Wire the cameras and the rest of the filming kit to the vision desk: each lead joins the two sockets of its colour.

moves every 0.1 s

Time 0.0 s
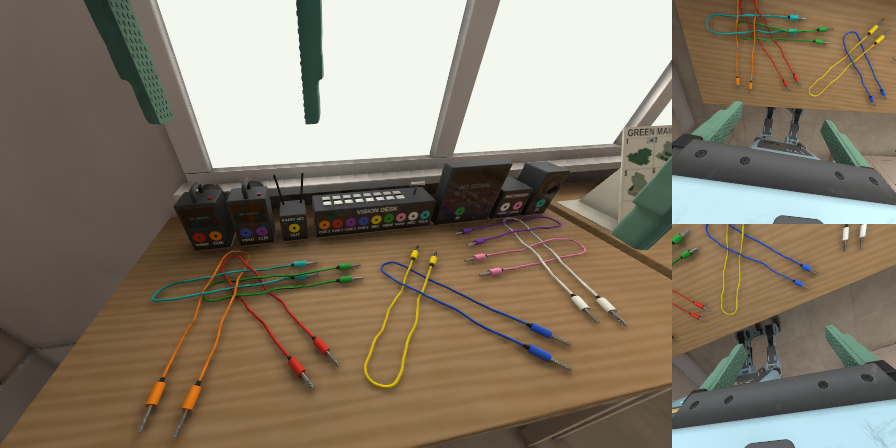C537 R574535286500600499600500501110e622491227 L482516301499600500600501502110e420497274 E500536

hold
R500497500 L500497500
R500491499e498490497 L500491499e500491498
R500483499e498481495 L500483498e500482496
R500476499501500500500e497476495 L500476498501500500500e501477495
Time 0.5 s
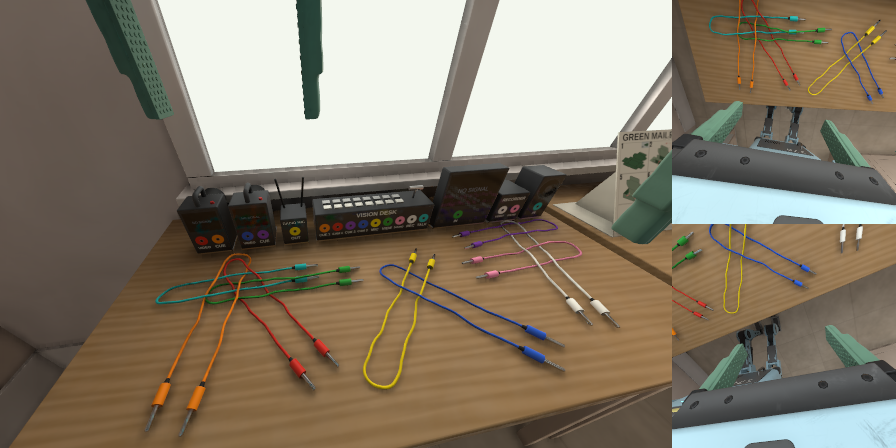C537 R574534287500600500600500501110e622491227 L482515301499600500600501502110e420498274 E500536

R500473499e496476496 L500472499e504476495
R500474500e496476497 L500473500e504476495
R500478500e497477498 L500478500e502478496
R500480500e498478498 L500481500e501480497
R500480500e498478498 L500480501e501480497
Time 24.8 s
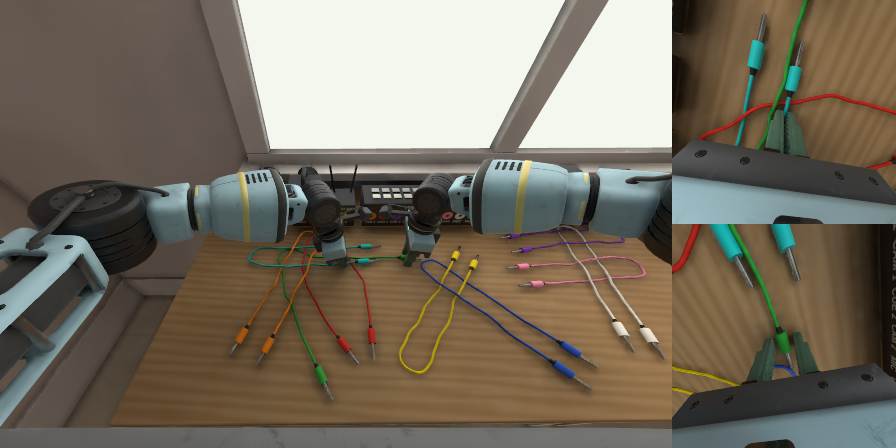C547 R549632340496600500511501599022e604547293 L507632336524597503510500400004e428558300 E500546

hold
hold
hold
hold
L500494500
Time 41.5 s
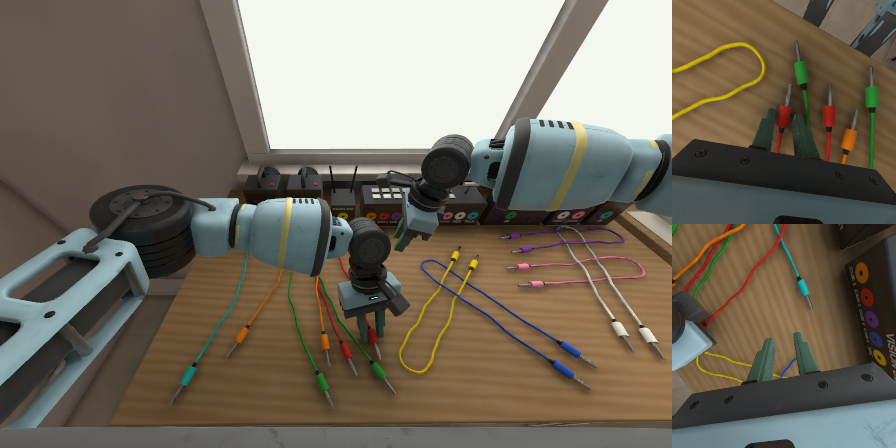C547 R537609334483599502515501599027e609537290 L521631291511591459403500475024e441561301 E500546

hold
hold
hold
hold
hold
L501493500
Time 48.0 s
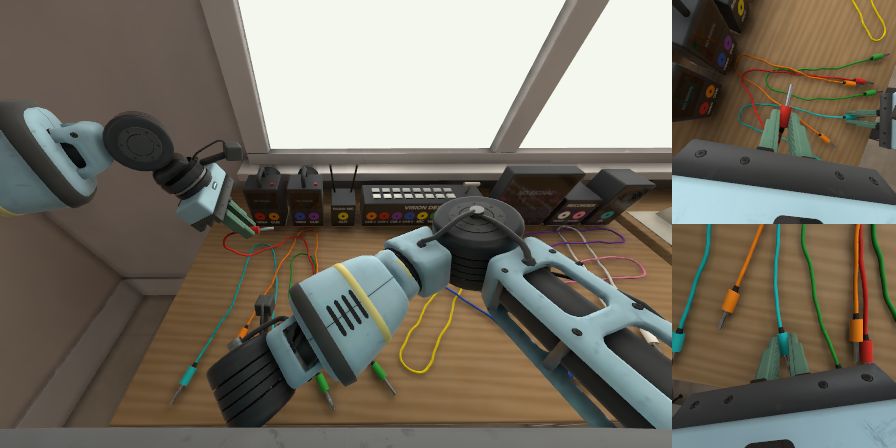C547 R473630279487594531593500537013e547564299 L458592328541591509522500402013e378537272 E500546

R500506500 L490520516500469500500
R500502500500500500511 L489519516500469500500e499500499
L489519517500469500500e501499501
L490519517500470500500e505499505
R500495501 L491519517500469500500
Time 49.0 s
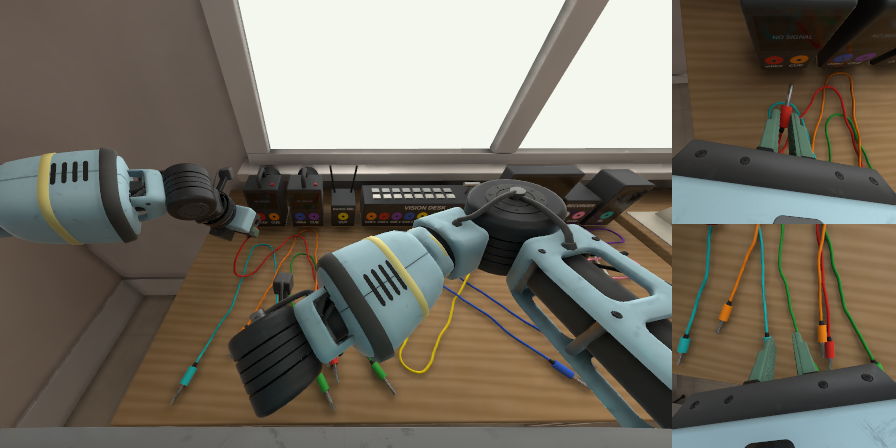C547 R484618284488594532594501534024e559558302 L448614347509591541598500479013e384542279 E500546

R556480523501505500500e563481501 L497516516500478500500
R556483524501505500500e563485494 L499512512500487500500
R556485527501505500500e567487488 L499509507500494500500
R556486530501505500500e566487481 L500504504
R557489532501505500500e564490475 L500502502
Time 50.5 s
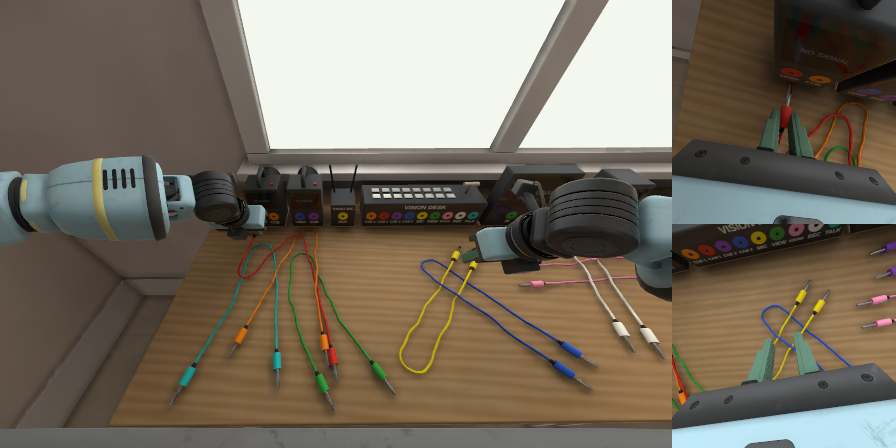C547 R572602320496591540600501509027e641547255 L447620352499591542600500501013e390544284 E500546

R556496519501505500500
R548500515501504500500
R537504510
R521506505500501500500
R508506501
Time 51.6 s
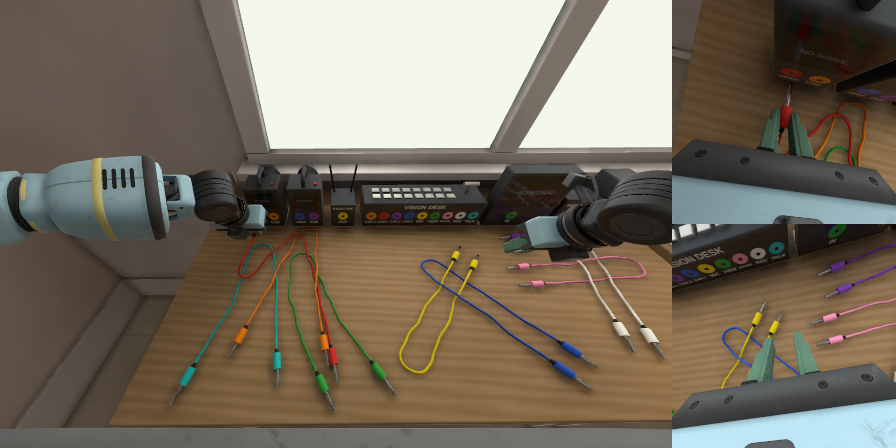C547 R598603327499591542600500502027e646549243 L447620352499591542600500501013e390544284 E500546

L498501508
L499501511
L500500510
L500500509
L500500507
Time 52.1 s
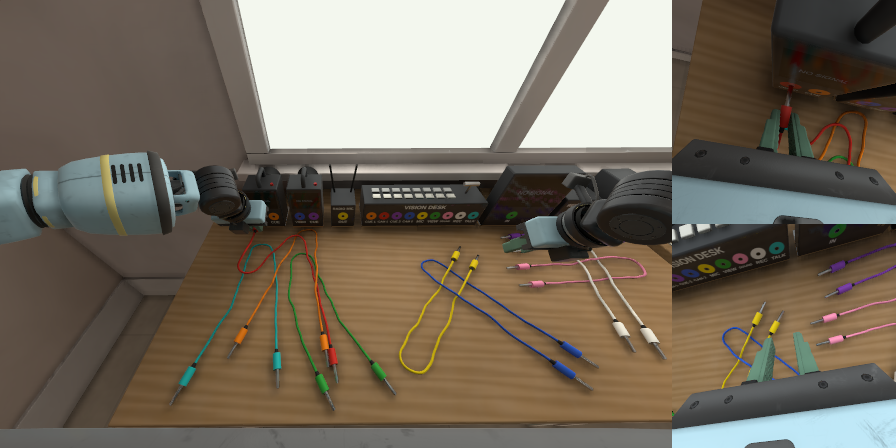C547 R598603327499591542600500502027e646549243 L447620357499591542600500502013e392545286 E500546

L501499505
hold
hold
hold
L500499506
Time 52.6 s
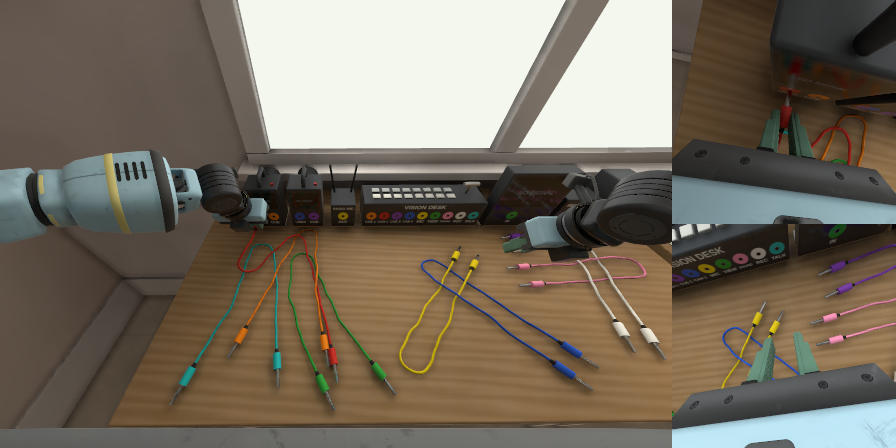C547 R598603327499591542600500502027e646549243 L447620358499591542600500502013e393545286 E500546

L500500512
L500500516
L500500517
L500500516
L500500514
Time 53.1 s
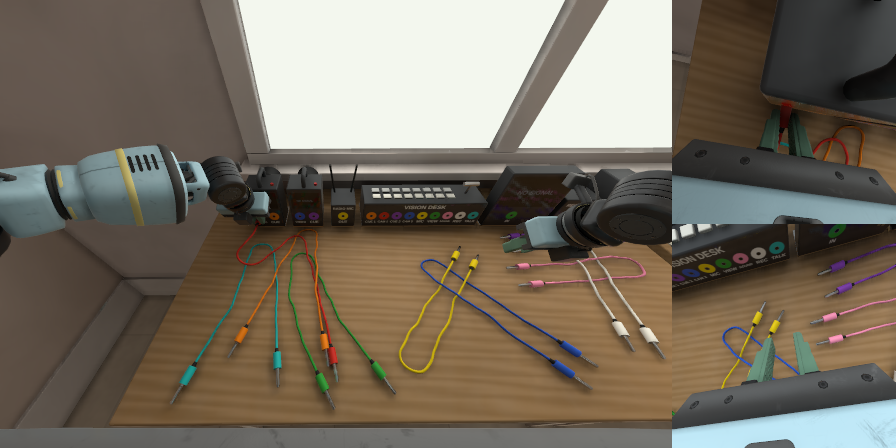C547 R598603328499591542600500502027e646549244 L447620364499591541600500502013e396546289 E500546

L500500512
hold
L500500508e502496501
L500500505
L500500504
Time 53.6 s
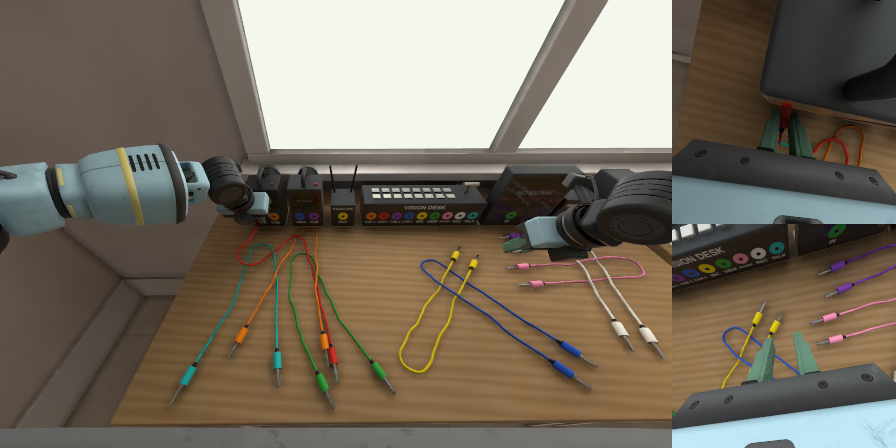C547 R598603328499591542600500502027e646549244 L447621364499591541600501502013e397545289 E500546

hold
hold
L500500502
L500500500502500500513
hold
hold
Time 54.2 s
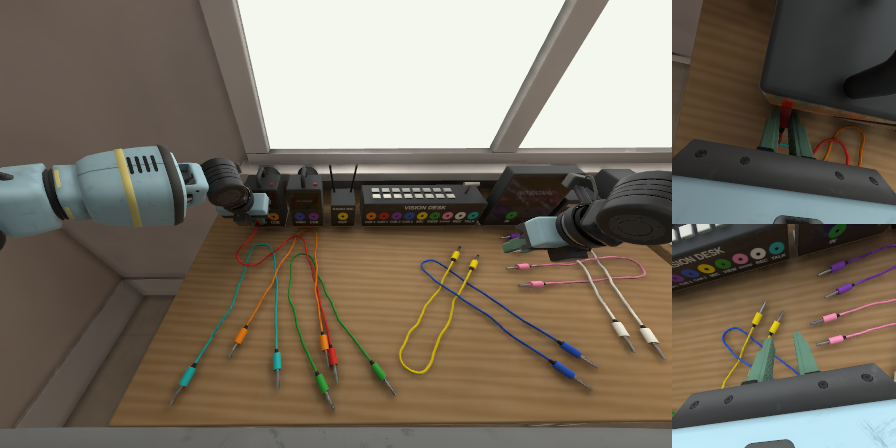C547 R598603327499591542600500502027e646549243 L447621364499591542600501502013e396545288 E500546

hold
hold
hold
L500499499
L500495498499500500500
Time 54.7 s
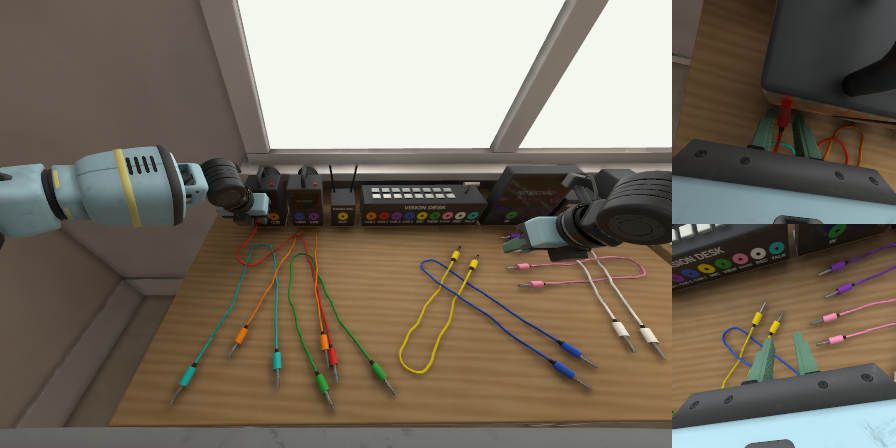C547 R598603327499591542600500502027e646549243 L447620363499590543600500502026e396545288 E500546

L500490495498501500500
L502481491499505500500
L505475486500512500500
L510478480500521500500
L515484475500529500500e485492488
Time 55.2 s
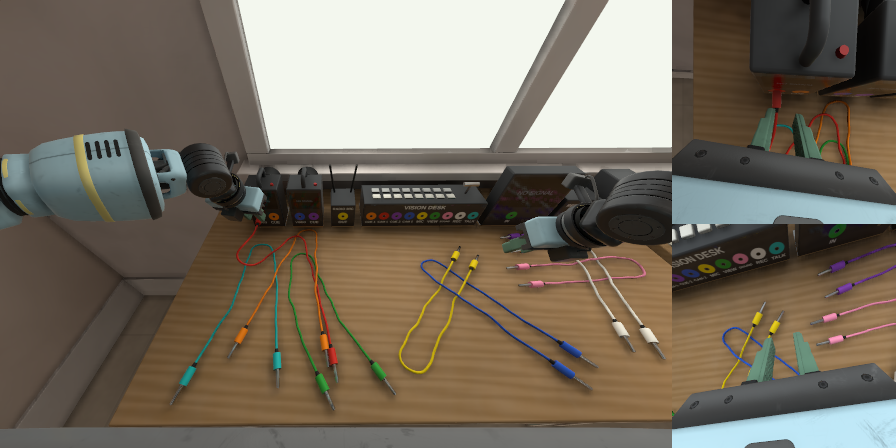C547 R598603327499591542600501502027e646549243 L450610356509591541598500478026e391541284 E500546

L518490472500534500500e484494487
Re501498499 L519492471500535500500
L520496471500534500500
L521494472500534500500
L520500470499534501500
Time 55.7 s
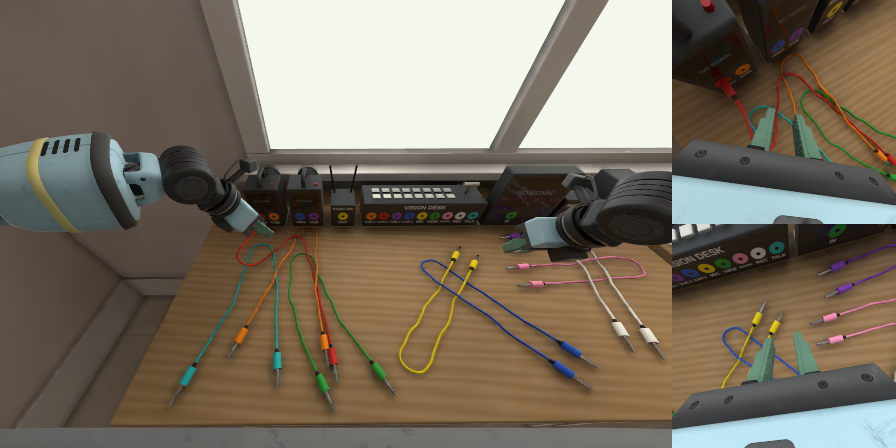C547 R598604327499591542600500502027e646549243 L461607341531591527565500424026e384540279 E500546

L520498471500535500500
L520499471500535500500
L521500471500534500500e504503504
L521501471500534500500e508502507
L521501471500535500500
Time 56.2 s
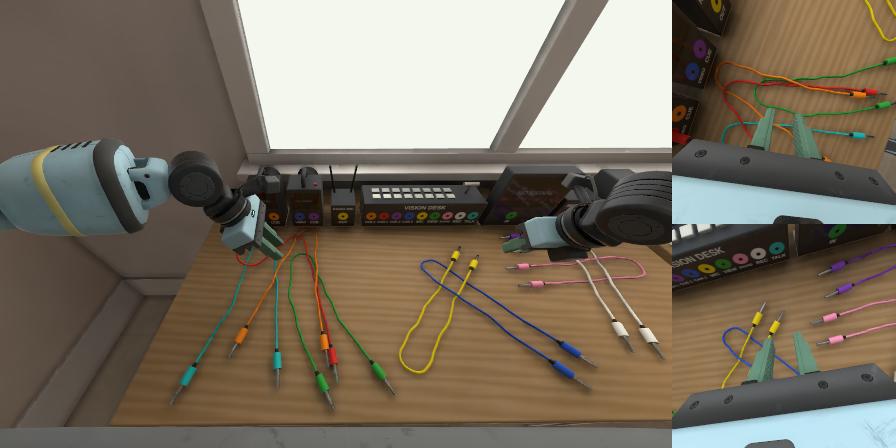C547 R598604328499591542600500502027e646549243 L471607327541591506514500401026e385542280 E500546

L520502470500535500500
L520503471499534500500
L520503471499534500500e518505514
L520504471500534500500e520503514
L519505471500534500500e523504515
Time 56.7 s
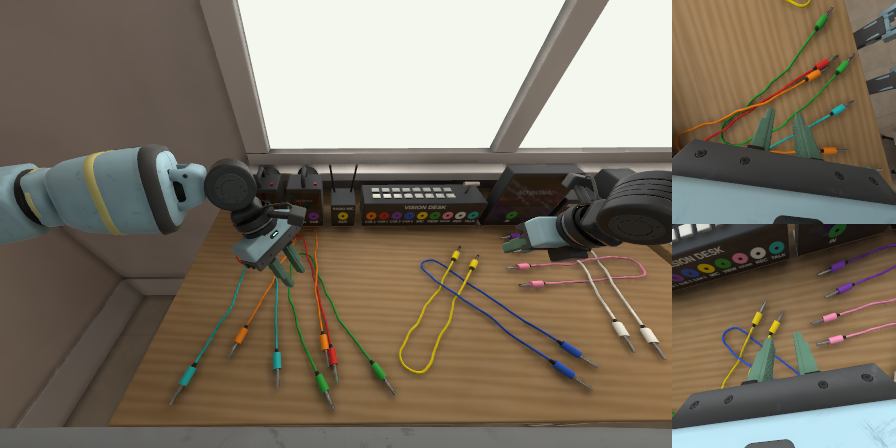C547 R598603328499591542600500502027e646549243 L483608309535591478446500416026e394546287 E500546

L519505471500534500500e525505515
L520507471500535500500e529507516
L520506472500534500500e531505515
L519510472499533500500e533507514
L518512475500530500500e532508512
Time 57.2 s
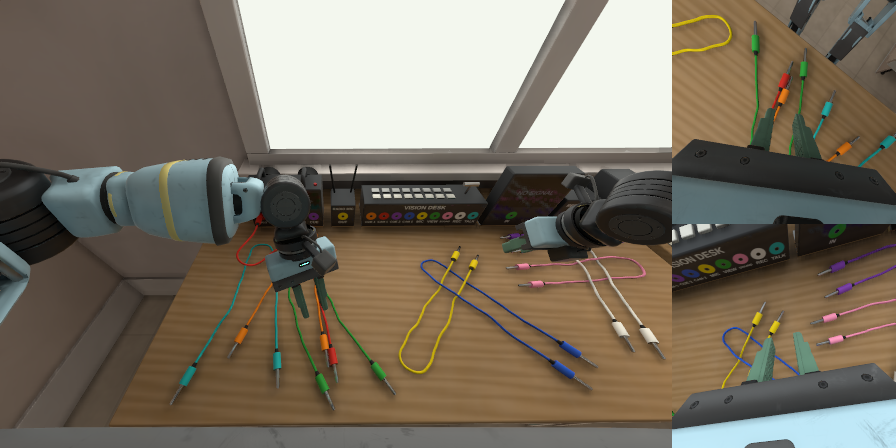C547 R598604328499591542600500502027e646549244 L493612294515591461407499464026e410549296 E500546

L512515483500521500500e524509508
L506514491500511500500
L502510496
L500506499
L500503500500500500500
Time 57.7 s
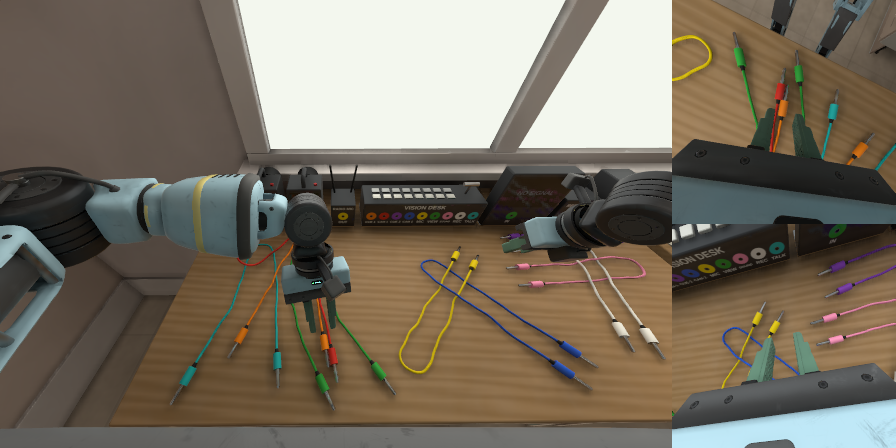C547 R598604327499591542600500502027e646549243 L496618290508591459402499479026e417553298 E500546

hold
hold
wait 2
L500506496500499500496
L501514492
L501521490500499500500
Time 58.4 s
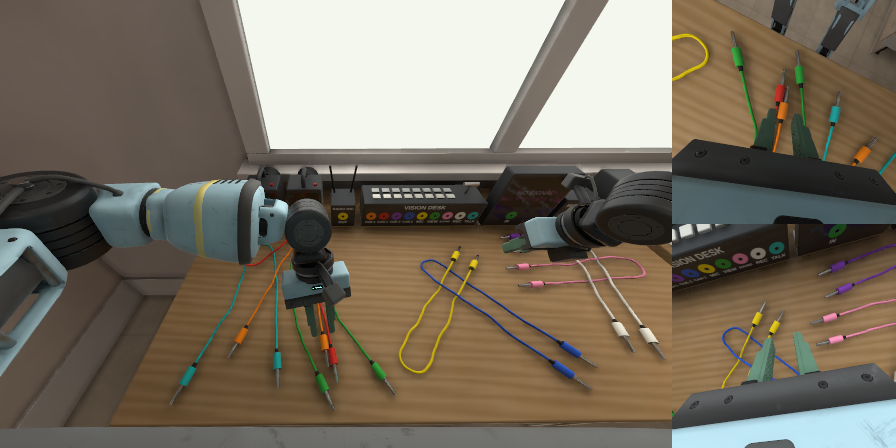C547 R598604327499591542600500502027e646549243 L496621289509591459402499478022e417554298 E500546

L501524492
L500518496
L499511498e500503500
L496504499e495499499
L493501498e492499498
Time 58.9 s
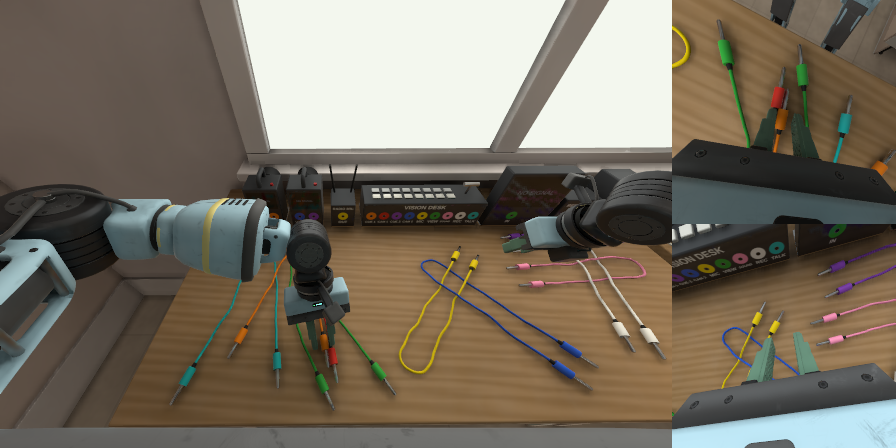C547 R598603327499591542600500502027e646549243 L496629286509591459403499477022e417558297 E500546

L491500499e492498498
L493502500
L496504501
L498507502
L500506502
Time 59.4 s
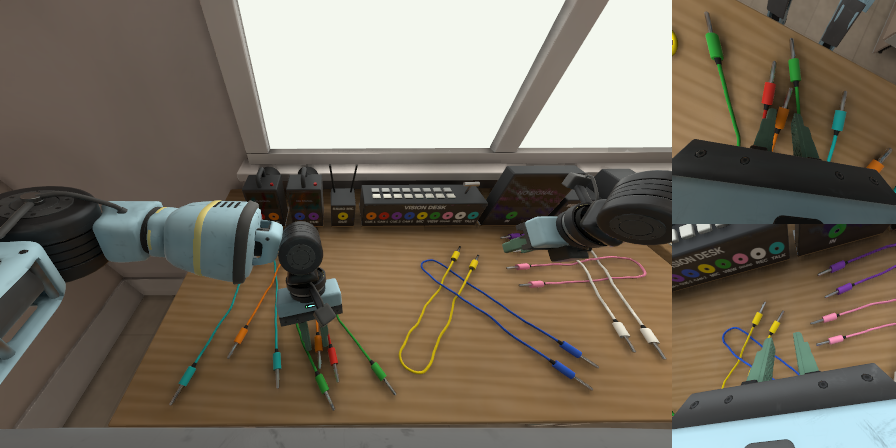C547 R598603327499591542600500502027e646548243 L493630286509591459403499477022e414559297 E500546

L500504500
hold
L500501500
L500501500500500500478
hold
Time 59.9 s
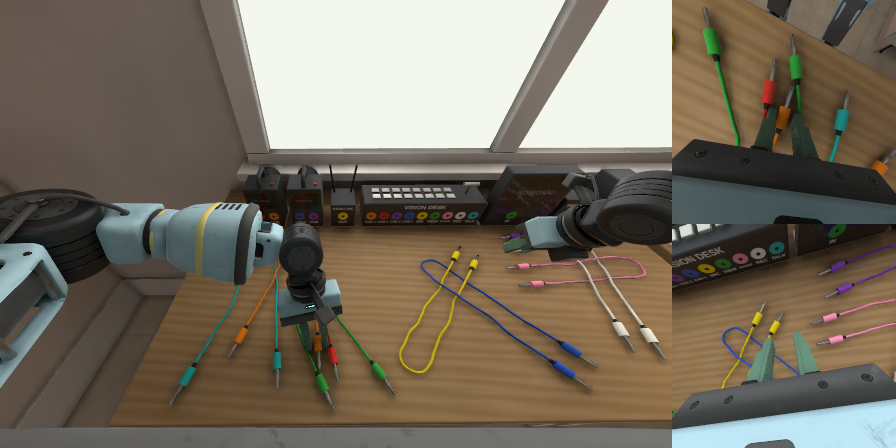C547 R598603327499591542600500502027e646549243 L493631286509591459403499477015e414559297 E500546

hold
hold
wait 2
L500495500
L500487500500499500500
L500474501500494500500
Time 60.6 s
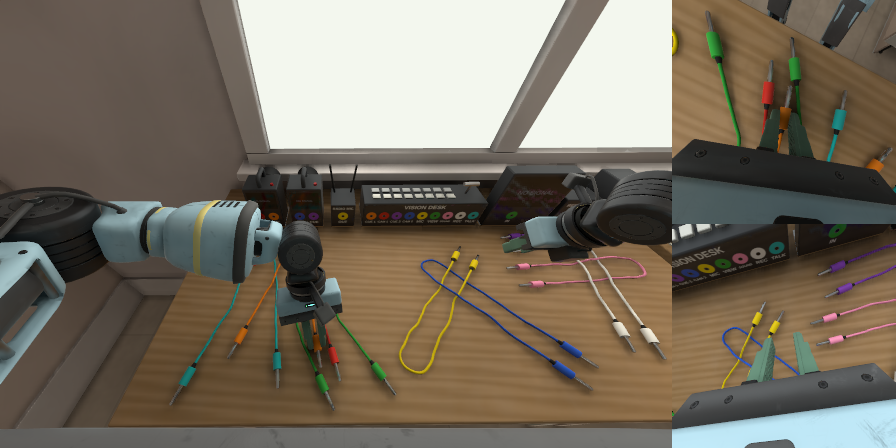C547 R598603327499591542600500502027e646548243 L493629286509591459403499477013e414558296 E500546

L498464502500488500500e487478497
L495460505500479500500
L492461509500470500500
L488463513499466499500
L486465516499466499500e466478481
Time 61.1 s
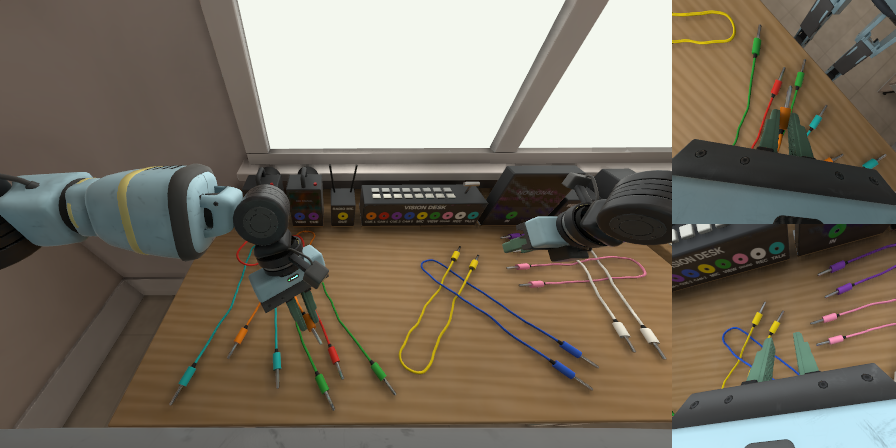C547 R598603327499591542600501502027e646548243 L490611289523591466418500443013e400547291 E500546

L484467518500467500500
L483470520500467500500
L481474524500466500500
L479478527500466500500e477486479
L477483530500466500500e480487480
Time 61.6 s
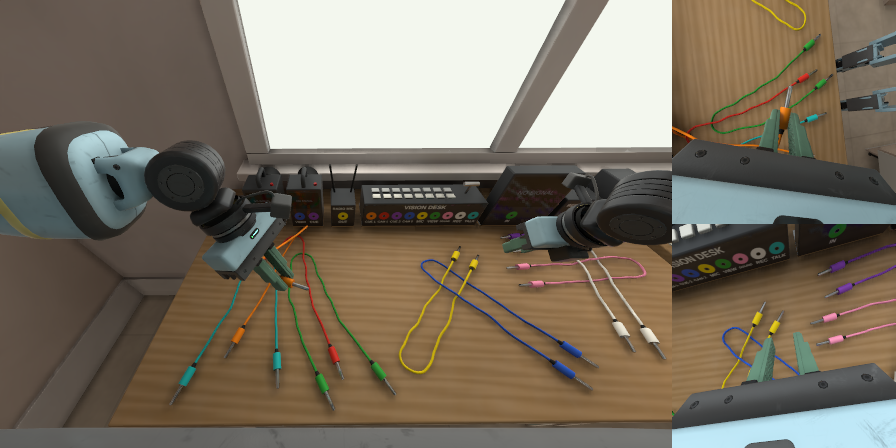C547 R598603327499591542600500502027e646549243 L479593302540591489473500404013e385538280 E500546

L477489532500466500500e483491483
L477495534499466500500e486496486
L477498535500466500500e491494489
L478503535500466500500
L480507535500466500500
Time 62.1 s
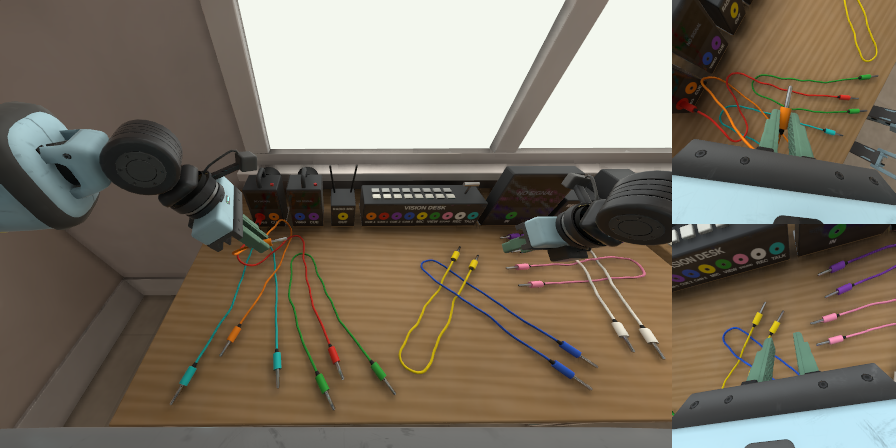C547 R598604328499591542600500502027e646549244 L467591320539591515536500407013e379535273 E500546

L482513535500466500500
L485519533500466501500
L489525531500466501500
L492528529500466500500e516502516
L494530528500466500500
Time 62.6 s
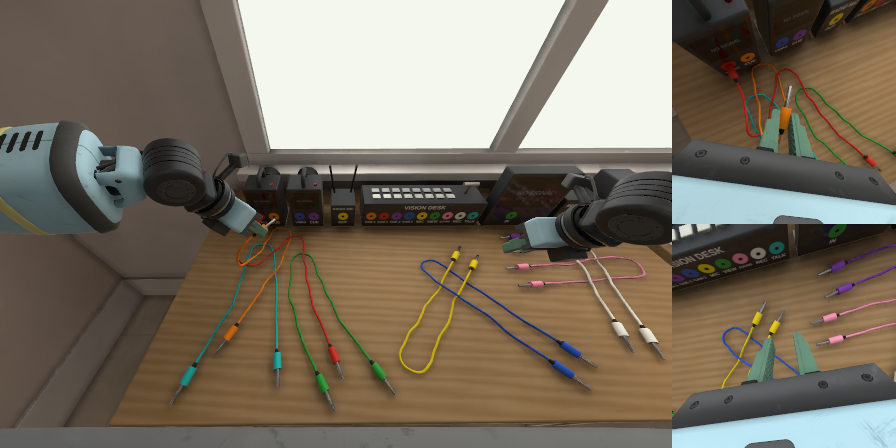C547 R598604327499591542600500502027e646549243 L459602337522591535584500446013e383536277 E500546

L495530527500466500500
L497531526500467500500
L497530526501470500500
L498524522501479500500
L499517516500488500500
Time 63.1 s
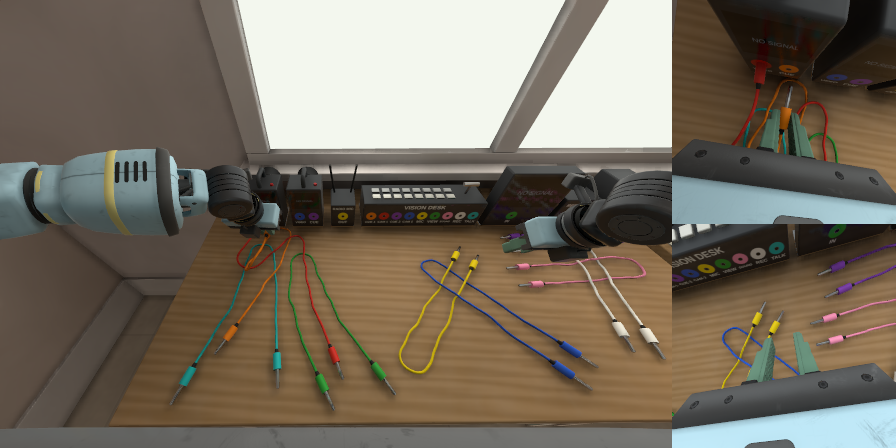C547 R598604327499591542600500502027e646549243 L457617351501591542600501497013e395543288 E500546

L500510510
L500506505
L500502503
hold
hold
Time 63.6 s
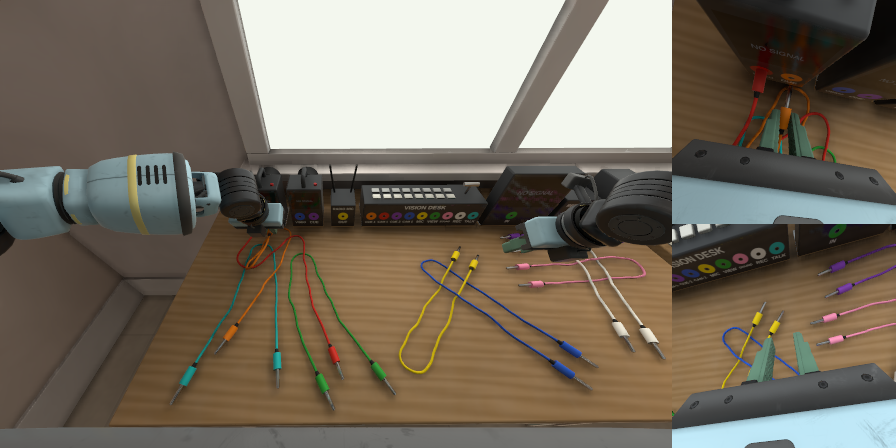C547 R598603327499591542600500502027e646549243 L457620354499591542600501501013e398545290 E500546

hold
hold
L499500502
L498500506499500499500
L499500509e505498503
L500500511500500500500
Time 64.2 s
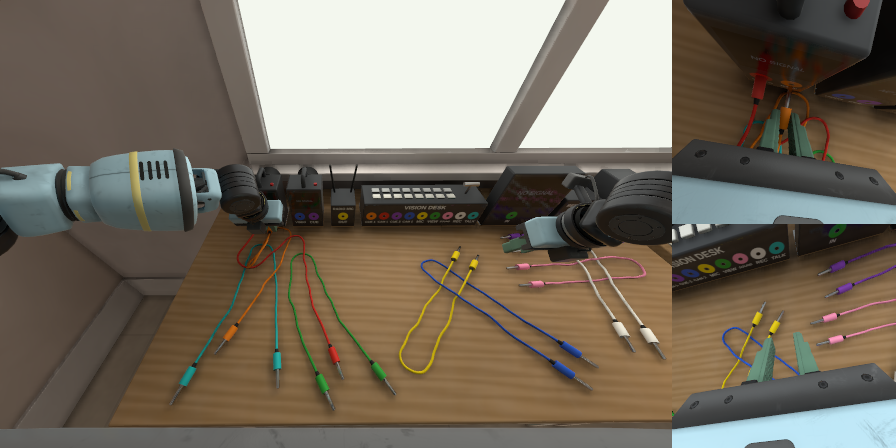C547 R598603327499591542600500502027e646548243 L457620357500591541600500501013e399545290 E500546

L500499513
L500499515
L500499517
L500499518
L500499517
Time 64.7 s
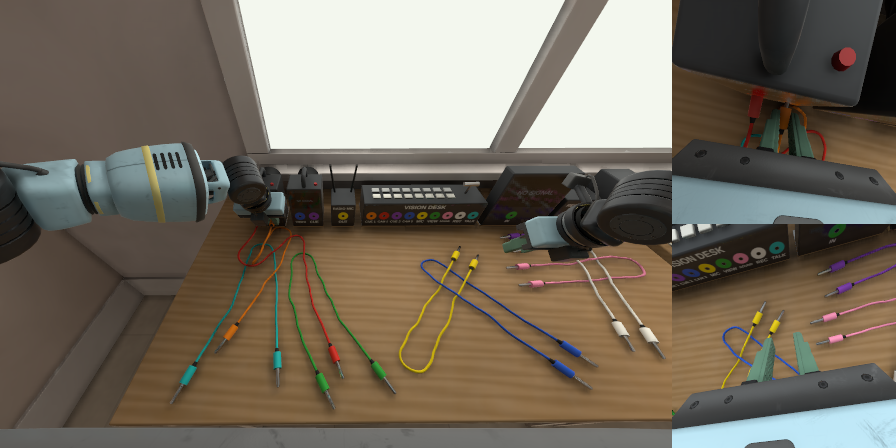C547 R598603328499591542600500502027e646549244 L457620364499592540600500501013e403546293 E500546

L500499518
L500499514
L500499510
L500499507
L500499503
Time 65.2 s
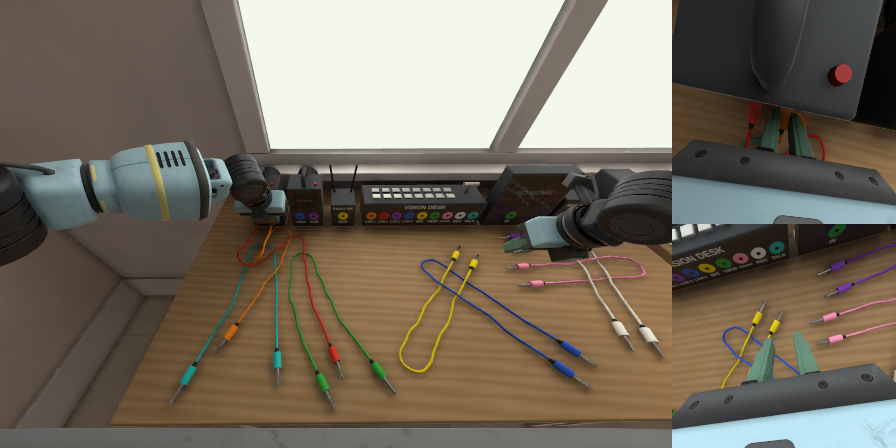C547 R598603327499591542600500502027e646549244 L457620365499592540600501502013e404547293 E500546

L500499503
hold
hold
L500499501
L500499499501500500513
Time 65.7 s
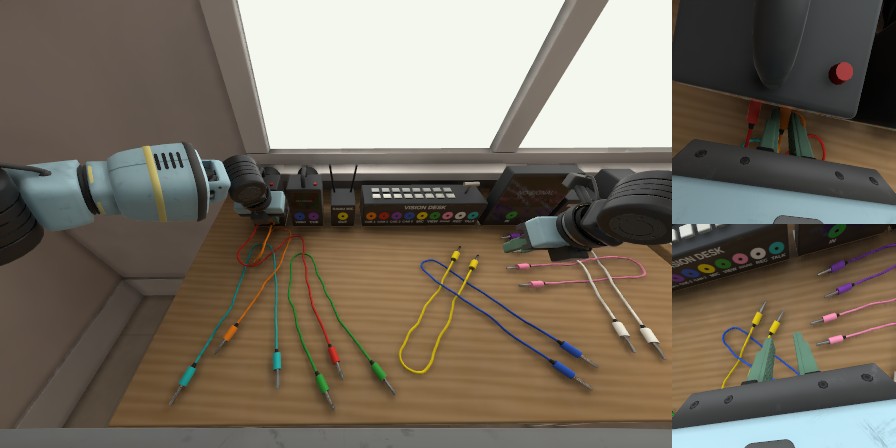C547 R598603327499591542600500502027e646548243 L457620364499591541600500501013e403547292 E500546

hold
hold
hold
L500500499
L500496498
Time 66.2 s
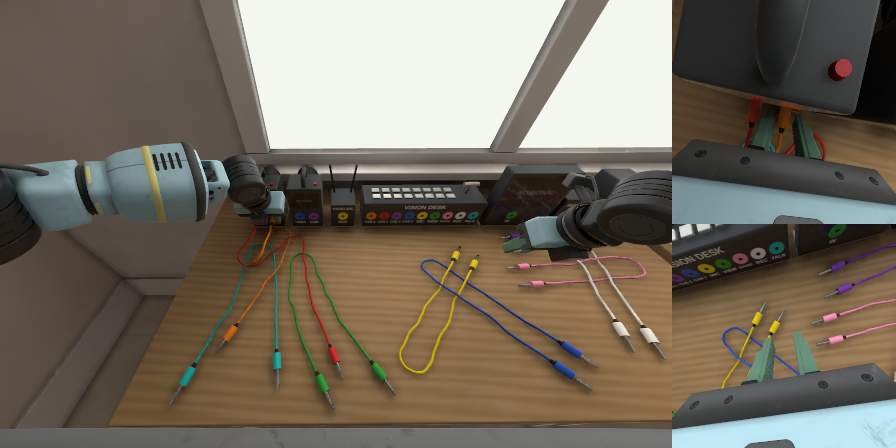C547 R598603327499591542600500502027e646548243 L457620364499591541600500501026e402546292 E500546

L500490495499501500500e497491498
L499481491499505500500e491486494
L498476486500512500500e484485490
L496477480500522500500
L493483474500530500500
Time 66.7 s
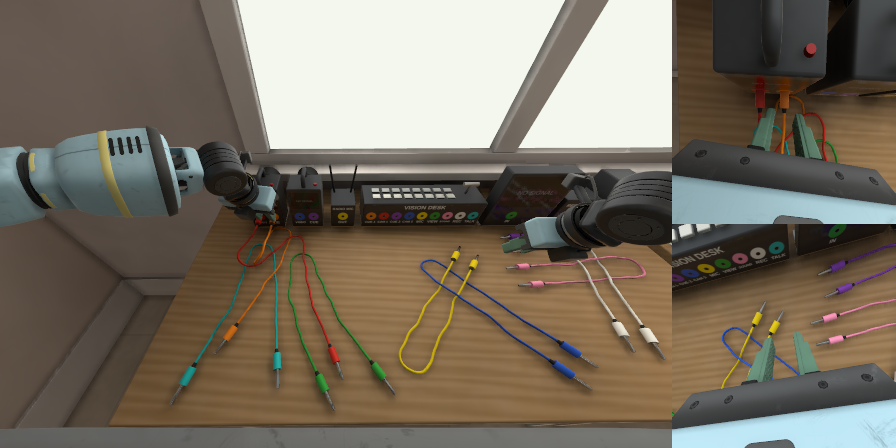C547 R598604327499591542600501502027e646549243 L455610357509592539597500477026e395541288 E500546

L492487471500534500500
L492491468500534500500
L492493467500535500500e473499476
L492495467500535500500
L492496468500535500500
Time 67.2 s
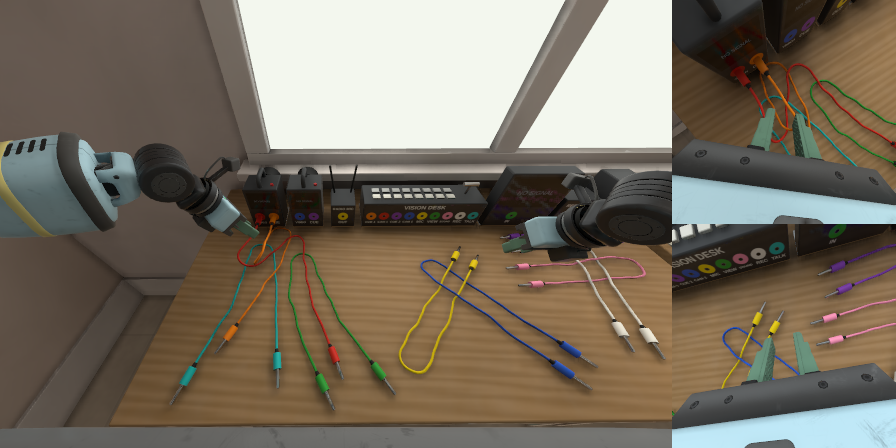C547 R598604328498591542600501502027e646549243 L451606339531591526565500424026e379541274 E500546

L491497468500535500500
L491497467500535500500
L491498467500535500500
L492499467500534500500e491502488
L492500467500534500500
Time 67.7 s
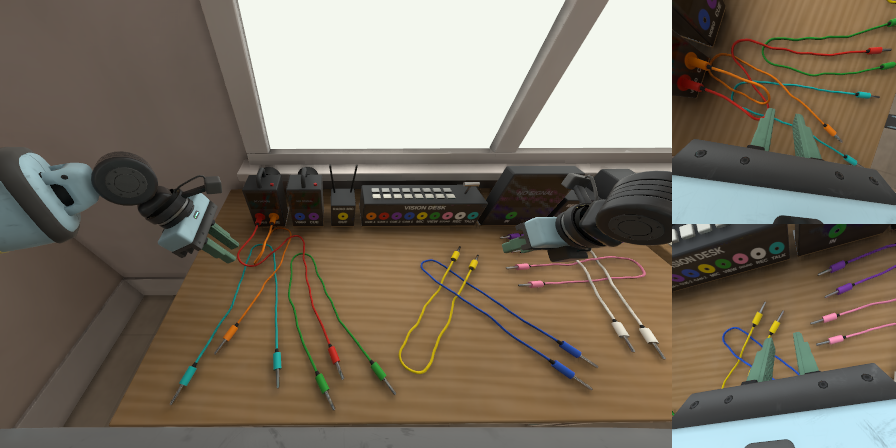C547 R598604328499591542600500502027e646549243 L447604321541591503506500400026e372544265 E500546

L491500467500535500500
L491501467500535500500
L491501467500535500500
L491502467500535500500e498500497
L491503467499535500500e499500499
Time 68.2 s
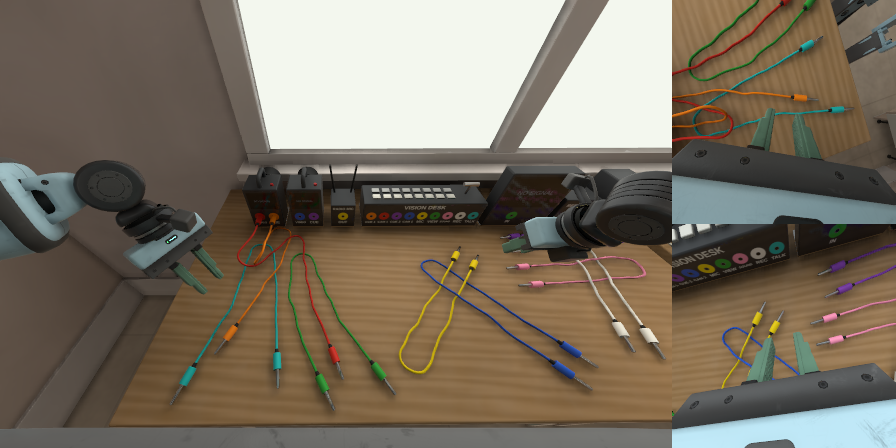C547 R598603327499591542600500502027e646548243 L442605303535591477444500417026e369545261 E500546

L491503467499534500500e499501499
L491503467500533500500e499500498
L491502468500531500500
L492502474500522500500
L494503481500512500500
